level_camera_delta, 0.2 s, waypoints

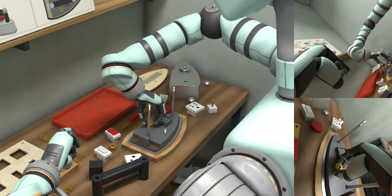R 24 602 944, -1 100 0, 97 1 23, 14, tips 13 26 104, 20 53 105, 6 52 105. L -134 484 664, 18 53 83, -12 85 -51, 0, tips 18 -37 67, 15 -39 104, 5 -37 62. Base. Camera 650, 1 49 87, 100 -3 0

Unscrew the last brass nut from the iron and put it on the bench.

R500500500501444499486t500516495i498491497m500494498 L500500501499500500500t500500500i500499501m500500500 B500500500
